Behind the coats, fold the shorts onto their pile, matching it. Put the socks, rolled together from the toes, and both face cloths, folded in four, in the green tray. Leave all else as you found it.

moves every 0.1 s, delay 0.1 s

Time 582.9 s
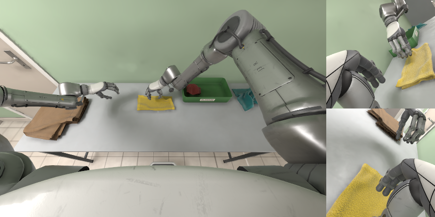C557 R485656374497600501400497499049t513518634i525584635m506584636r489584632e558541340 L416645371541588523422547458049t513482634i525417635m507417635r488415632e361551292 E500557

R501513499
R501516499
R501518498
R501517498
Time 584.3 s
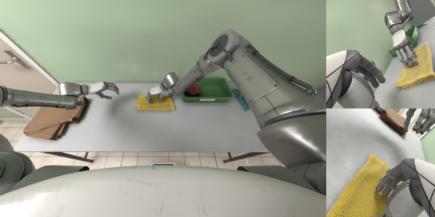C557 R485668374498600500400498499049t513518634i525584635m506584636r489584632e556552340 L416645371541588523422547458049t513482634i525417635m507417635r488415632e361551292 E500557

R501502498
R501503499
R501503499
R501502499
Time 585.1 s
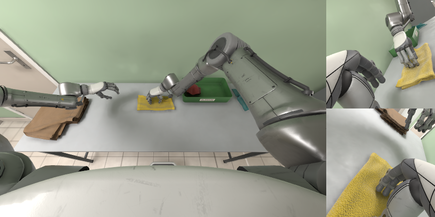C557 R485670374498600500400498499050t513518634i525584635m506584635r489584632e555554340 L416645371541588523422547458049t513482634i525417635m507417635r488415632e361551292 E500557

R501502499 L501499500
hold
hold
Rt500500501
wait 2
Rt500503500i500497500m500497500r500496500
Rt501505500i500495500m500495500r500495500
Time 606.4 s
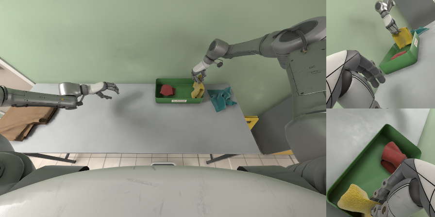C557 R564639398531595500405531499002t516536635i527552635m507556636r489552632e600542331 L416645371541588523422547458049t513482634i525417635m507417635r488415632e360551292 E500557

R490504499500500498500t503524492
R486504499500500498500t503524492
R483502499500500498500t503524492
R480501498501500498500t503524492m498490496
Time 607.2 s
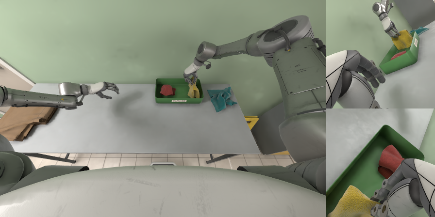C557 R552643398536593500407536499002t516536635i526553635m506555637r489552632e591543335 L416645371541588523422547458049t513482634i525417635m507417635r488415632e360551292 E500557

R484510499500500499500t503525491
R485511499t503525491
R486511498t503525491
R486512498t503525491
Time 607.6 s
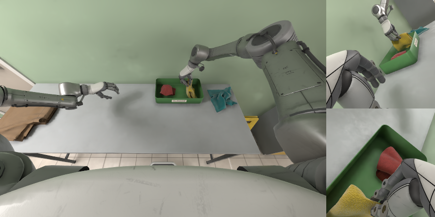C557 R544648398537593500407537499002t516536635i526553635m506555637r489552632e584547337 L416646371541588523422547458049t513482634i525417635m507417635r488415632e360551291 E500557

R487512499t503525491
R489512498t503525491
R492510498t503525491
R494508498501500500500t503525491
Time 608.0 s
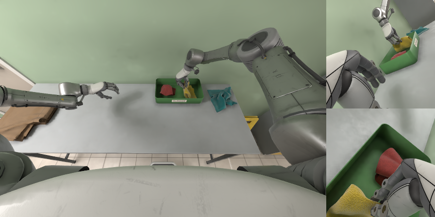C557 R539653398537593500407537499002t516536635i526553635m506555637r489552632e580552338 L416646371541588523422547458049t513482634i525417635m507417635r488415632e360551291 E500557

R496505499t503525491
R498502499t503525491
Rt503525491
Rt503525491
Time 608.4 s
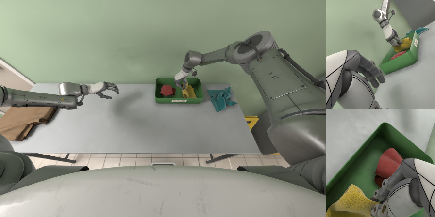C557 R537655398537593500407537500002t516536635i526553635m506555637r489552632e578553338 L416645371541588523422547458049t513482634i525417635m507417635r488415632e360551291 E500557

Rt503525491
Rt503525491
Rt503525491
R501500499t503525491
R500501499500500499500t503525491
R498503498t503525491
R496504498500500499500t503525491
R495506498500500498500t503525491
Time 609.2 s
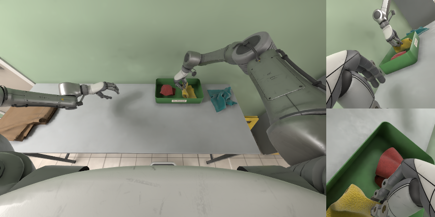C557 R537656398538593500408538499002t516536635i526553635m506555637r489552632e577554338 L416645371541588523422547458049t513482634i525417635m507417635r488415632e360551292 E500557

R495508499500500498500t503525491
R494510499500500498500t503525491e488518499
R495510499t503525491
R495509498t503525491
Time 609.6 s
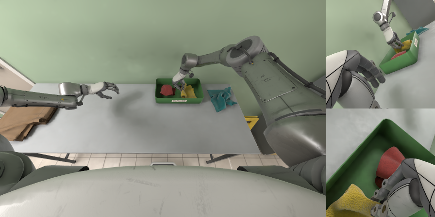C557 R534660398541591500409541499002t516536635i526553635m506555637r489552632e573559338 L416645371541588523422547458049t513482634i525417635m507417635r488415632e360551291 E500557

R496508498t503525491
R497506498t503525491
R498504499t503525491
R499502499t503525491
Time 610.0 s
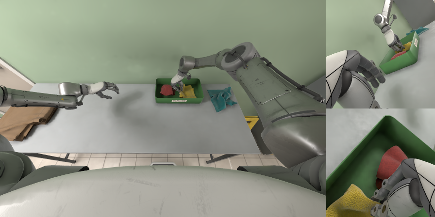C557 R532663398541591500409541499002t516536635i526553635m506555637r489552632e571562338 L416645371541588523422547458049t513482634i525417635m507417635r488415632e360551291 E500557

Rt503525491
Rt503525491
R502499498t503525491
Rt503525491
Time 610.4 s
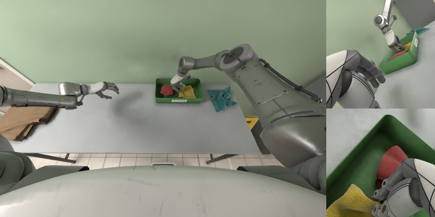C557 R532664398541591500409541499002t516536635i526553635m506555637r489552632e571562338 L416645371541588523422547458049t513482634i525417635m507417635r488415632e360551291 E500557

Rt503525491
Rt503525491
R501499498t503525491
Rt503525491
Rt503525491
Rt503525491
Rt503525491
Rt503525491
R502499499500500503500t502516494i498496498m501499497r500507501
R503498499500500507500t499498498i501514501m501514499r500518501
R502499499500500511500t497483499i501526501m501529501r500527500
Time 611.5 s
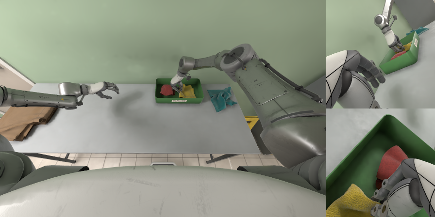C557 R532664398538592500408538499003t516536635i526554636m506557636r489556632e573563338 L416645371541588523422547458049t513482634i525417635m507417635r488415632e361551291 E500557

R499500498500501512500t497480500i499528499m500522500r500519499
R497500498500500513500m500514499
R496500498500500514500i498507499m500504499r500507499
R497500498500500515500t500499500r500506500
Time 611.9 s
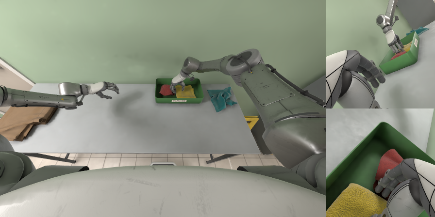C557 R530664398522598500402522499049t513518634i525583636m507583636r489579631e580568335 L416645371541588523422547458049t513482634i525417635m507417635r488415632e360551291 E500557

R496499498500500515500
R496499498501500515500
R496499498501500515500
R496499498500500514500
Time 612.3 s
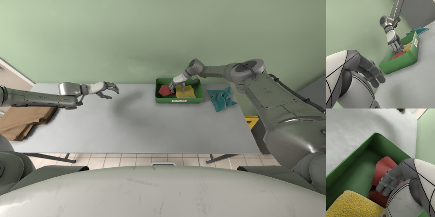C557 R527664398501600500400501499050t513518634i524584635m507584636r489584631e585576332 L416645371541588523422547458049t513482634i525417635m507417635r488415632e360551292 E500557

R496498498500501513500
R495497498500501511500
R496497498500500510500
R497497498500500508500
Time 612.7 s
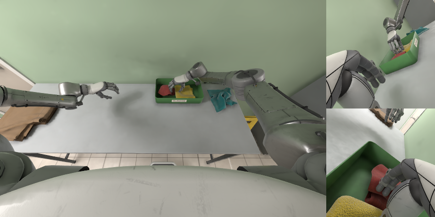C557 R525663398483599500401483500050t513518634i524584635m507584636r489584631e586582329 L416645371541588523422547458049t513482634i525417635m507417635r488415632e360551292 E500557

R498496497500500506500
R499496498
R499495498
R499496498500500501500
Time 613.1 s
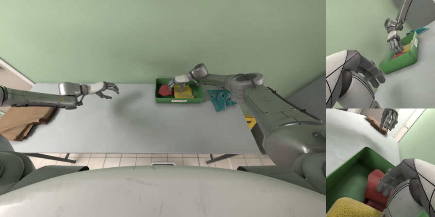C557 R523662398476597499403476500050t513518634i524584635m507584636r489584631e587583329 L416645371541588523422547458049t513482634i525417635m507417635r488415632e360551292 E500557

hold
R501499498
hold
hold
R501492498 L501498500
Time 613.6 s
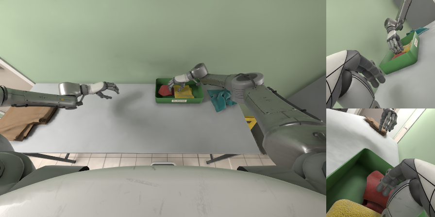C557 R523662398476597499403476500050t513518634i524584635m507584636r489584631e587583329 L416645371541588523422547458049t513482634i525417635m507417635r488415632e360551292 E500557

R502484497501501499500 L502498500499499501500
R503474496501502499500 L503497501499498502500
R505468494500504498500 L503496502499498503500
R508465491500509498500 L503496505498497504500
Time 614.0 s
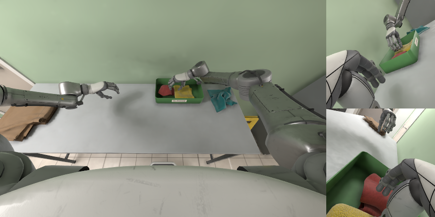C557 R524654397477597501403477502050t513518634i524584635m507584636r489584631e595575329 L416645372539589522422545456049t513482634i525417635m507417635r488415632e360550292 E500557

R511467487500514497500 L504496506497496504500
R513472486499516497500 L505496505497495504500
R514478486499517497500 L504495504497496503500
R514485486499517498500 L503496504498497503500
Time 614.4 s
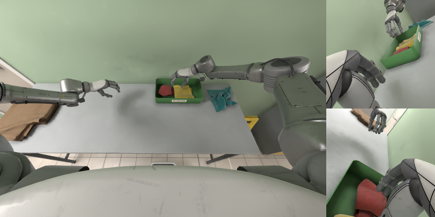C557 R528642393483598504404482521050t513518634i524584635m507584636r489584632e610560325 L417644374533592520423539450049t513482634i525417635m507417635r488415632e361548293 E500557

R513488487499517498500 L503497504498497503500
R512491488499518498500 L503497504498497503500
R512493488499518498500 L503496504498497503500
R512495488499517498500 L503497503498497503500
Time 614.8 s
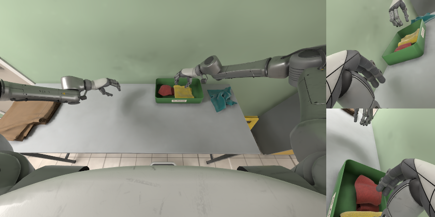C557 R533638389487599507411485542050t513518634i524584635m507584636r489584632e616552322 L418643376529594519423535446049t513482634i525417635m507417635r488415632e361547293 E500557

R513496488498517498500 L503497503498497503500
R514496487498517498500 L503496504498497503500
R514495486499518499500 L503496504498497503500
R515495486499518499500 L503496504498497504500
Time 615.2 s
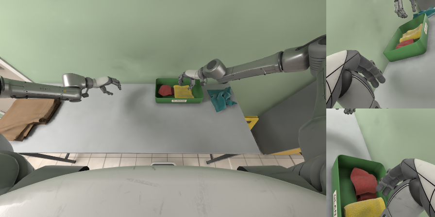C557 R538637384491599507424488564050t513518634i524584635m507584636r489584631e618540321 L418642378524596517424530441049t513482634i525417635m507417635r488415632e362545295 E500557

R516496486499518499500 L503496504498497504500
R516496486499517499500 L503496505497497504500
R516497485498517499500 L503497505497496503500
R517497485498517499500e500487497 L504496505498496503500
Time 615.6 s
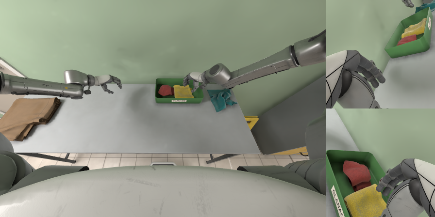C557 R545635378494599508445490583050t513518634i524584635m507584636r489584631e617527319 L419641381518597514426523437049t513482634i525417635m507417635r488415632e364542297 E500557

R518497484499518499500e506494494 L504496504498496504500
R520498483499518499500e511499491 L504496505497497504500
R520498483499518499500e511502491 L504496505497497504500
R520499483498517499500e513505490 L503496505497496504500
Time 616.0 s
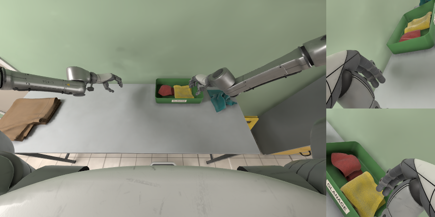C557 R553634372497600507468492595050t513518634i524584635m507584636r489584632e622526315 L420640383513599510429516432049t513482634i525417635m507417635r488415632e366539301 E500557

R518499484498517499500e511507492 L503496504498496504500
R516499485499515499500e511509492 L503497504498497503500
R514499487500513499500e511510492 L503498503498497502500
R511499490499510499500e508509494 L502498503499498502500
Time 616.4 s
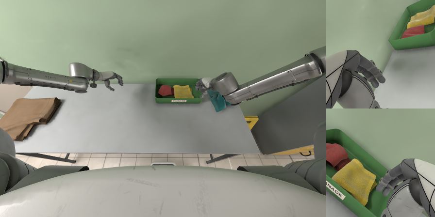C557 R560634366499600506491494599050t513518634i524584635m507584636r489584631e627529311 L421639385508599507431511428049t513482634i525417635m507417635r488415632e369537303 E500557

R508499493499507499500e504507497 L501498501499499502500
hold
hold
hold
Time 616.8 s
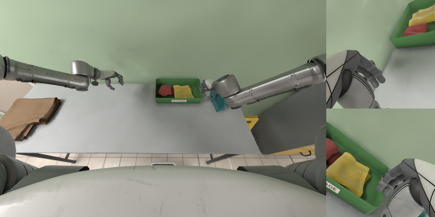C557 R563634364501600505500495600050t513518634i524584635m507584636r489584631e628530309 L421639386506600506432508427049t513482634i525417635m507417635r488415632e369535304 E500557

hold
hold
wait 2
R499499500 L500500498
hold
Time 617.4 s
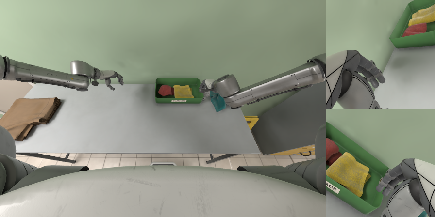C557 R563634364501600505499495600050t513518634i524584635m507584636r489584631e628530310 L421639386506600506432508427049t513482634i525417635m507417635r488415632e369536304 E500557

hold
L501499499
hold
R504500497500501501500
R509501495500503501500e508507493
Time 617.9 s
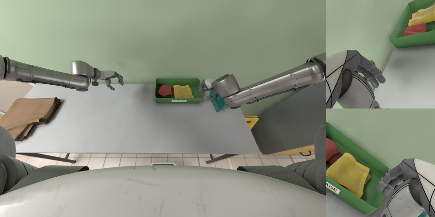C557 R563634364501600505499495600050t513518634i524584635m507584636r489584632e628530310 L421639386506600506432508427049t513482634i525417635m507417635r488415632e369536304 E500557

R515503492500506500500e513511489
R522504489500509500500
R529505486500511500500
R535505483500513500500
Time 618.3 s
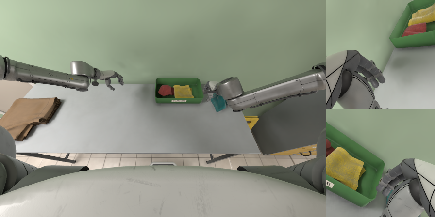C557 R572636360500600505511495599050t513518634i524584635m507584636r489584631e635534303 L421639386506600506432508427049t513482634i525417635m507417635r488415632e369536304 E500557

R538506481500515500500e519512475
R540507480500516500500
R541508480500516500500
R540507481500515500500
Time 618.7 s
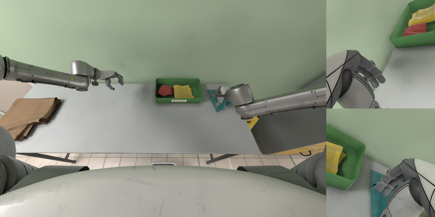C557 R588638353501600504533495594050t513518634i524584635m507584636r489584631e643537292 L421639386506600506432508427049t513482634i525417635m507417635r488415632e369536304 E500557

R537507483499514500500
R531505485499513500500e507498486
R524504487500510500500e504497491
R518502490500507500500e503497493
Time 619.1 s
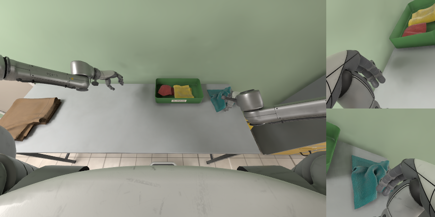C557 R601641347501600504549496587050t513518634i524584635m507584636r489584631e646537285 L421639386506600506432508427049t513482634i525417635m507417635r488415632e369536304 E500557

R512502494500504500500e502501495
R505500497500502499500e500502500
hold
R499499499
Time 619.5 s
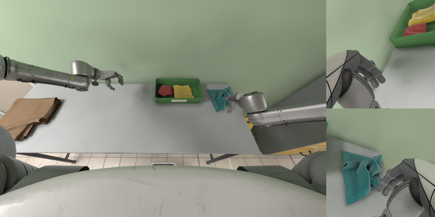C557 R604642346502600504553496585050t513518634i524584635m507584636r489584631e647537283 L421639386506600506432508427049t513482634i525417635m507417635r488415632e369536305 E500557

R500499499500500500500
R499499499
R498499500 B500500499
R497500501 B500499497
R495500502500499500500 B500499495
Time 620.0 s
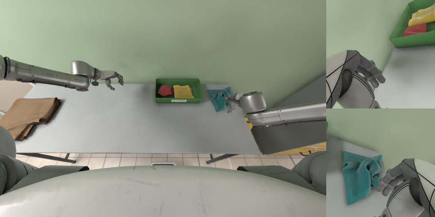C557 R604642346502600503553496585050t513518634i524584635m507584636r489584632e647537283 L421639386506600506432508427049t513482634i525417635m507417635r488415632e369536304 E500557

R494499503 B500499494
R492499504500498500500 B501499493
R490499505500498500500 B501498492
R489499506500498500500 B501498490
